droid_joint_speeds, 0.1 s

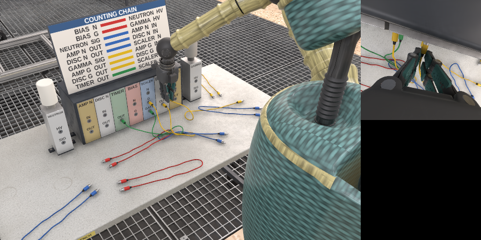R joints 123 28 36 93 -60 -54 51, 824 -197 124, 6 -1 -100, -14 -99 0, 12. Torso joints 644. Camera -209 644 961, 61 -53 -59, -67 -74 -3

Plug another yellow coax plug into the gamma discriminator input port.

[-0.02, -0.02, 0.01, -0.06, 0.02, -0.02, -0.03, 0.94, 0.000]
